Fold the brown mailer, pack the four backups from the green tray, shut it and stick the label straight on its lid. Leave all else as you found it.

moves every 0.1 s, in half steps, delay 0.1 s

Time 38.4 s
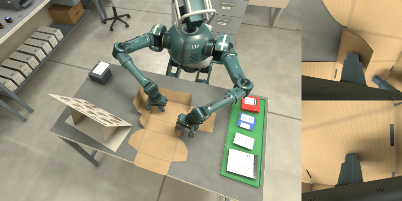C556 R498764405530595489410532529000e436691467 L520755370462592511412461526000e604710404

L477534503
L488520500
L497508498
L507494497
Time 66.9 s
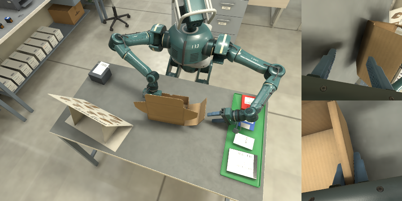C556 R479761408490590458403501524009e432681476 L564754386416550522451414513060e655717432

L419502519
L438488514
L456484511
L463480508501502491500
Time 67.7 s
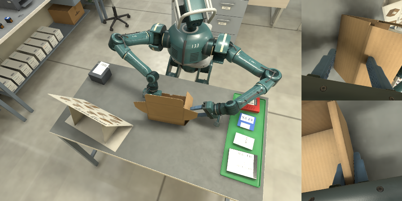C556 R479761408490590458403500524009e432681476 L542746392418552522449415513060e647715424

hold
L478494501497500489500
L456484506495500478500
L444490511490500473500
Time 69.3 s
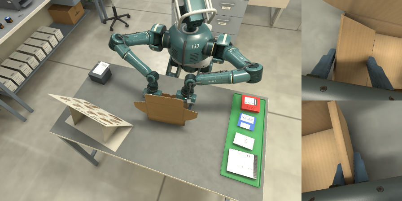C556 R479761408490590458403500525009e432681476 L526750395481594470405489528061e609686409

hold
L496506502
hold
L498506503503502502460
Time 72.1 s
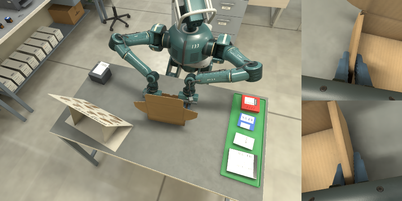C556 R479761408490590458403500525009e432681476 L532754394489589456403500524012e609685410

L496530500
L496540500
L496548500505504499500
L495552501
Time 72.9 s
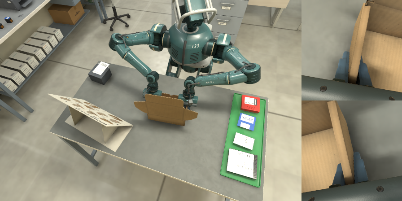C556 R479761408490590458403500524009e432681475 L532760394490590457403500523012e607688409

hold
hold
L494534499500504500508
L494524499
L494514499
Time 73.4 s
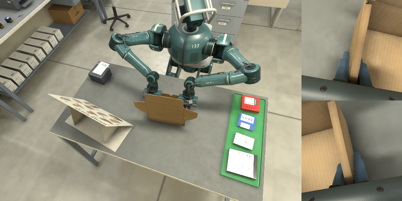C556 R479761408490590458403500525009e432682475 L532760394490590458403500524011e607688409

L494504499
L494494499
L492488498
L494490499
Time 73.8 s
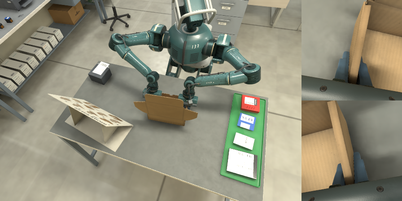C556 R479761408490590458403500525009e432681476 L532759394490590458403500524011e608688409

hold
hold
hold
hold
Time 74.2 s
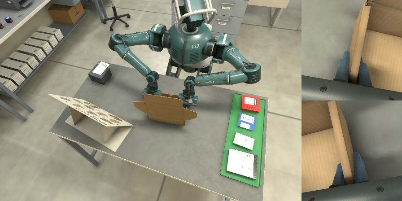C556 R479761408490590458403501525009e432682476 L532758394490590457403501525011e608687409

L494500499501502503490
hold
hold
L493498500
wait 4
L493508500502502501504
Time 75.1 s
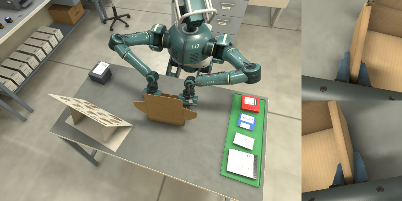C556 R479761408490590458403501525009e432681476 L532758394490590457403501524009e608687409

L493518500
L493526503
L493532503
L493542503
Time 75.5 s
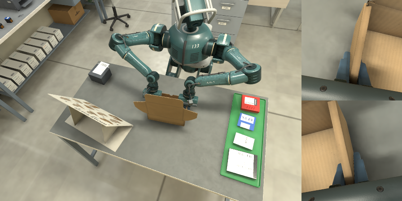C556 R479761408489590459403500525009e433681475 L532759394489590457403500524009e608688409

L493550503
L493548503503504499500
L493546503500504500504
L495544501500504500500
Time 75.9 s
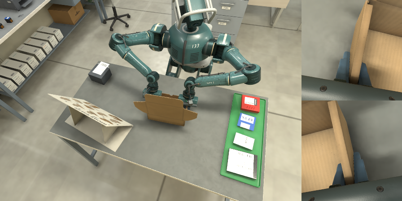C556 R479761408489590459403500525009e433681475 L532760394489590457403500524009e608689408

Le487514494
hold
hold
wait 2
R502520497497502501516 L493532503500504500516
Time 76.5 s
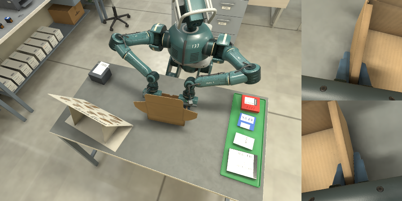C556 R479761408489590459403500525009e433681475 L532760394489590457403500524009e608688408

R502514497 L495522501
R502504497 L493510500
R502494497 L496494500
R502472497e509478505 L497472498
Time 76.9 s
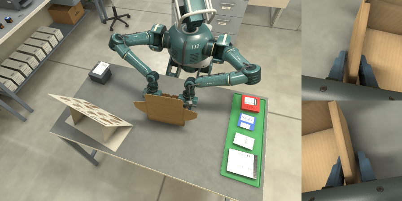C556 R479761408490590459403500525025e432681476 L531760394488591459403499526025e608688409

R501448498 L499448497
R502424501 L501424498e509460517
R504410500500502500500 L503412499500500500500
R519412500501508498500 L508416491502506501500
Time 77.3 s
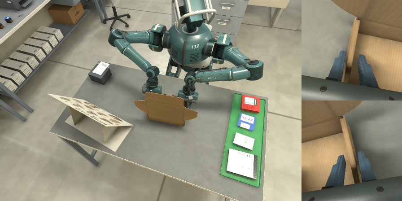C556 R479748408489590458403500526025e433676479 L531747394488590458403500526025e609683411

R538426499502516497500 L517430480504514500500
R551456501503520495500 L521458473506520501500
R551482501503520495500e543476475 L521484473506522501500
R532496498502512497500e531484484 L513498482
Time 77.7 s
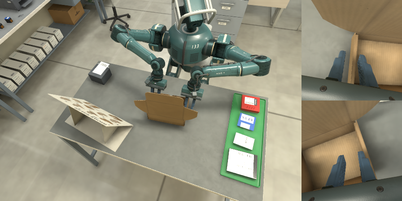C556 R488734408486591461407502537025e439668479 L535734390483591462407498537025e617680414

L504500493500504500500
hold
hold
hold
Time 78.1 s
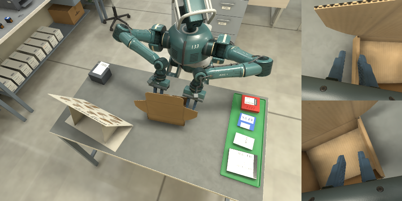C556 R490734408486591462409503541025e443666477 L536733388481591464409497541025e620681415

hold
R501502503 L501502503
R502502504 L501500505
R501500503
hold
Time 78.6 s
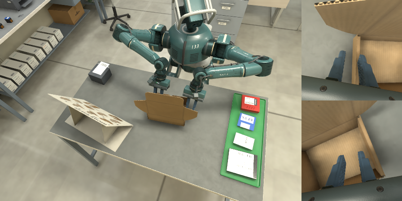C556 R491734408486591462409503541025e443666477 L536733389481591464409498541025e620681415

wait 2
B500502501
B501506505
B502512509
L501502498 B502517512
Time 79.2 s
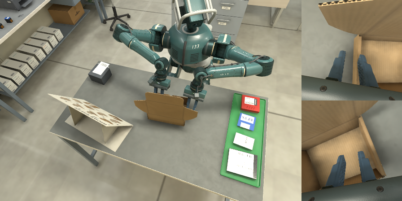C556 R492734407486591461408503540025e444666476 L538733388482591463408498540025e622681415

B503521515
B504525519
B504529522
B504532523
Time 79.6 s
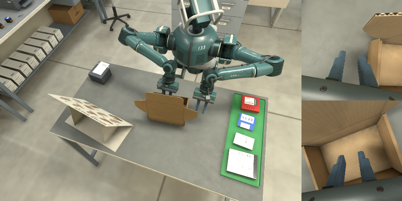C556 R505734401488591461407503536025e454666467 L552733384483591463407498536025e634681414

R502500501 B504534524
B505535526
B505536527
B505536526
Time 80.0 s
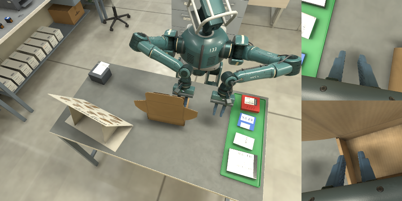C556 R527734391491591460404503528025e471666453 L575733378486591461404498529025e655681414

B504534525
B504532524
B504530522
B504527520
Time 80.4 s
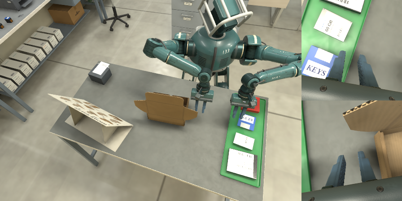C556 R551734383494591460402503521025e490666441 L599733373489591461402497521025e676681416

B503523517
B503519514
B502514510
B501508506
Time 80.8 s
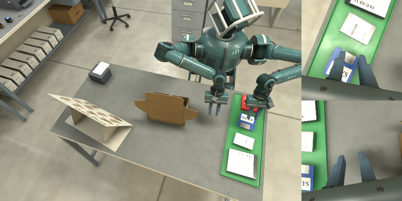C556 R568734379496591459401503515025e503666433 L617733372491591460401497516025e691681418

B501503503
hold
hold
hold
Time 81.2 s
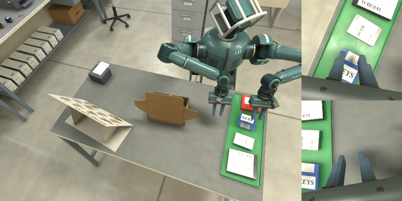C556 R571734378497591459401503514025e506666431 L620733371492591460401497514025e694681419

hold
R503504479500502500500 L502506473500502500500
R509510454501506498500 L504510447502506501500
R515516437503508499500 L506516424503508502500
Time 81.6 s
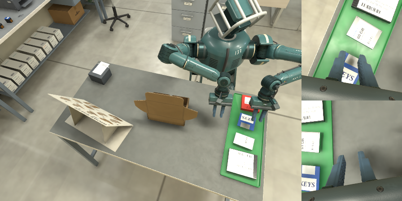C556 R572734374497591459401503515025e507667430 L620734367491591460401497515025e694682418

R517516426501510498500 L505518410502510501500
R516516419502510497500 L507518404502510501500e468520471
R516516419502510497500 L507518404502510501500e464518471
R517516422501510498500 L506518405502510501500e459522471
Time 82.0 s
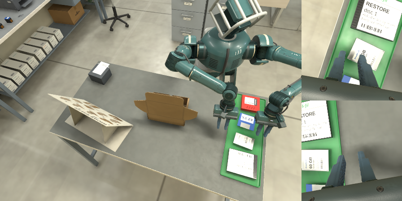C556 R575738358495592462403504523025e516673422 L622738347488592463403496522025e689687413

R517514426501510498500 L505518410502510501500
R513512440 L504514428502508501500
R510508457498504499500 L502508450500506500500
R505502480 L501502475
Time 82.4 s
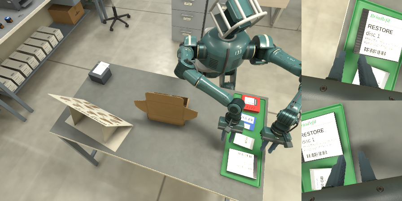C556 R578741343493593463404505529025e527680415 L623741330485593466404495529025e679692406

R501500494
hold
L500500500
hold
hold
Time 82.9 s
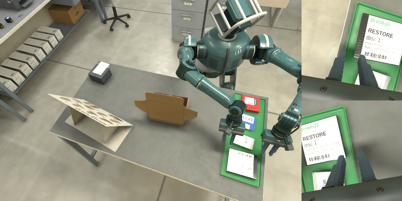C556 R579741341493593463405505529025e529682414 L623741328484593466405495530025e677693405

R500498500 L501498498
R500496500
hold
hold
hold
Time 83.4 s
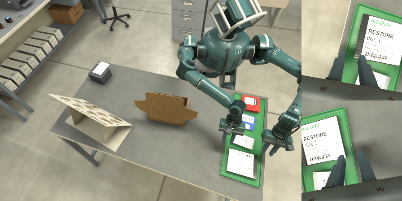C556 R579741341493592462405505529025e529682414 L623741327484593466405495530025e677693405

R498516485500500500475 L495512485500500500475
R495530469 L492524472
R495538462 L488532465
R496536460501500498500 L490532466500498500500
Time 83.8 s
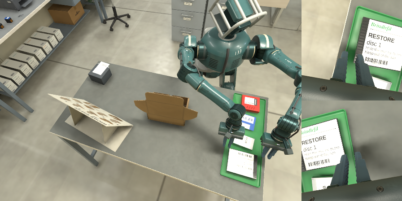C556 R578745337493593463405505530009e531685413 L622744323484593466405495530012e674695404

R495538462 L490532466
R494538464 L490532466
R496538472 L490532473
R500538481 L493534484
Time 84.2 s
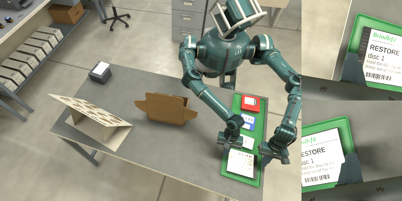C556 R577753329494593463405505530000e536693410 L620751316485593466404495529000e665701400

R502536489 L497534493
R504532498 L497532498
R502518501 L498518499
hold
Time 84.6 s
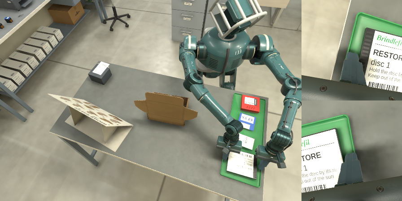C556 R578761327494593463405506529000e539699409 L619759314485593466404495529000e661706399

R498500499 L502500501
hold
R503500499 L500500500
R508500498 L492500502
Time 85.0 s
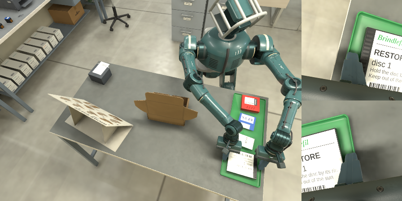C556 R577761327494593463405506529000e539699409 L619759314485593465404495529000e662706399

R514500497 L485500505e495490501
R515500498 L482500506
R514500497500498500500 L485498505
R515500498 L484498504
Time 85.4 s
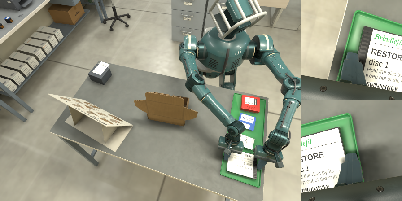C556 R579761326493593463405505530000e542700409 L617759315486593465404496528000e661705399

L484500504
hold
hold
R517494499 L481494505
R517486499 L480486506
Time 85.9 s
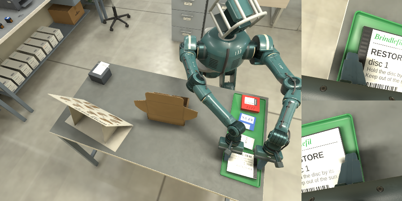C556 R579761326492593463405504530000e543701409 L617759315487593465404496527000e660704399

R517470499 L479472508
R516456500 L479460508
R514444508 L474446512
R508434514 L467434520
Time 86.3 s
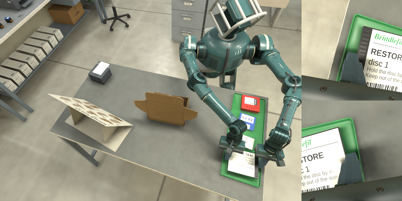C556 R579755326492593464405503530000e544699409 L617753315487593465404497527000e660702400

R500426523 L461426530
R497424536e458438515 L458426542504502505500
R495440558504496493500e443434524 L456442565507502504500
R496460580507494492500e430442528 L455462585508502502500e532458517
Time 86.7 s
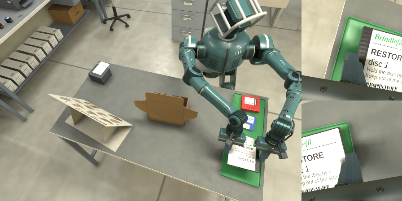C556 R576740331491593464405503530000e536688412 L614738320487593465404497526000e661694401

R496478591507494492500 L457478598510502503500e536464517
R496486596509496494500 L457488605511502504500e535472516
R498490597510496492500 L459492606512502503500e528480515
R498492597510494492500 L459492606512502503500e521478515
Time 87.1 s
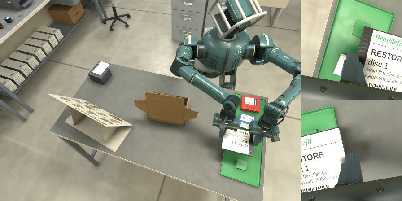C556 R571735347493595468404503529000e520676418 L609733336489595470403497525000e669686405

R498492597510494492500 L458494608511502504500
R498490597508494491500 L456494607511502504500
R491490593511494490500 L451492604512500503500
R479488588512494491500 L441490602514500504500e479478504
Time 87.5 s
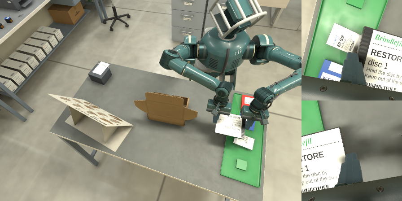C556 R566734371495597476404502527000e507672426 L604732360492597477403497523000e674682408

R464488579513494489500 L425490593517500503500e459478498
R451486569516494489500 L413490583520500502500e437484492
R441486555519492488500 L402488569521498503500
R438486544517492487500e439522547 L399488558520498505500
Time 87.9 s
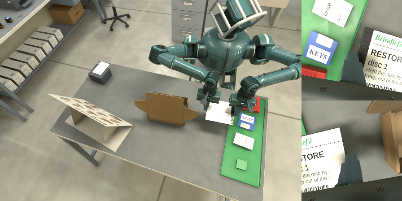C556 R555732389498599487403501525000e492672436 L593731379496599488402498520000e666677408

R452488534514494488500e453518539 L411490547516498505500
R470490522511496490500e470514526 L429492536513500506500
R494494510505496491500 L453494523
R511496502
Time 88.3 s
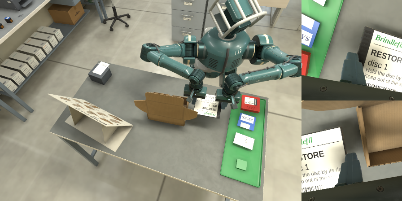C556 R540730397501600499403502523000e481676445 L579729387499600500401499517000e651676407

hold
L477498507
hold
B500499500
hold
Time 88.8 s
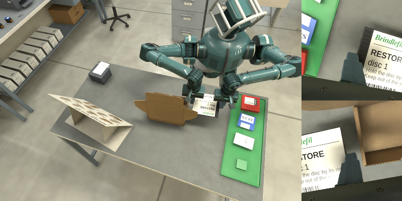C556 R539730397501600500402501522000e481677446 L578729388499600500401499517000e650676407

B499498499
B498497499
B498496499
B498495499
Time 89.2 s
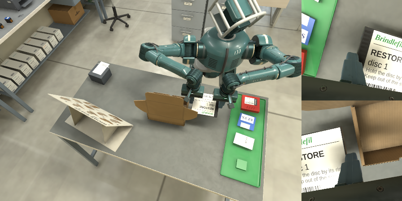C556 R538730398501600500403501522000e480677446 L577729389499600500402499517000e649676408

B498494499
B498493499
B498493499
B497492498
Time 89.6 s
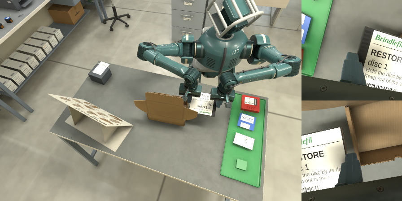C556 R535730399501600500403501523000e477677448 L573729390499600500402499518000e646676409

B497492498
B497492498
B497491498
B496490498
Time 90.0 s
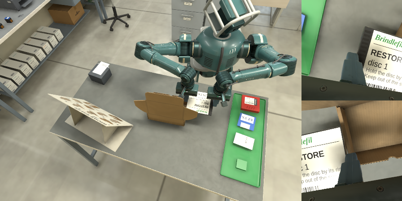C556 R531730401501600500403501523000e473677450 L569729392499600500402499518000e642676410

B496490498
B496490498
B497491498
B497491498
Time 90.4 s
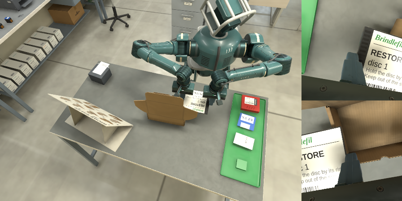C556 R526730404501600500403501524000e469677453 L564729394499600500402499519000e637676412

B496490498
B496490498
B497491498
L479496508502500508500 B497491498
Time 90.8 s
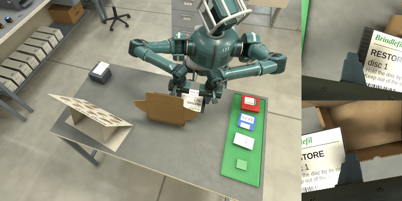C556 R521730406501600500403501524000e465677456 L560729396499600500402499520000e633676413

B497492498
B497492499
L479498508 B497493499
B497494499
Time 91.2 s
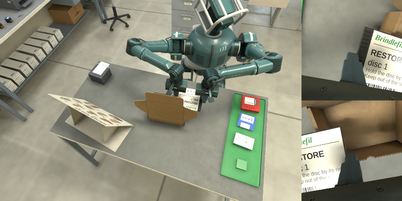C556 R517730408501600500403501525000e461677458 L556728398499600500402499519000e629676415

L479498508 B498494498
B498495499
B499496499
B499497499
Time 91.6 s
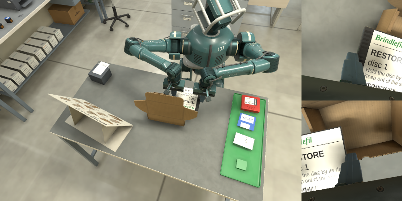C556 R515730409501600500403501525000e458677460 L553729399499600500402499520000e626676416

B499497499
hold
hold
B500499500
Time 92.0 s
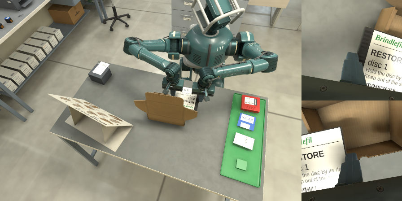C556 R513730410501600500403501526000e457677460 L552729400499600500402499520000e624676416

hold
B499498500
B498497499
B498495499
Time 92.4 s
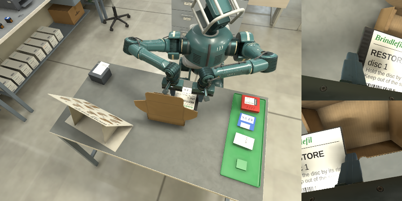C556 R513730410501600500403501526000e456677461 L551729400499600500402499520000e624676416

B498494499
B498494499
B498493499
B497493498
